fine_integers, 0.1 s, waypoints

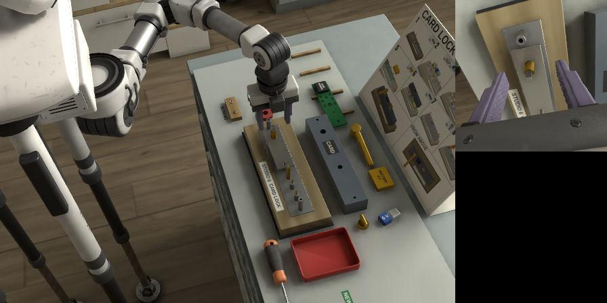R 612 8 970, -1 1 -100, 100 0 -1, 57. Base. Camera 374 -912 2013, 8 64 -77, 97 -24 -10
61224,765,97020,-22145,-22116,-61,5689,0,0,0

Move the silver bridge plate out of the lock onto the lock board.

60858,-3527,98126,-22205,-22088,-148,5689,-47,-13,2
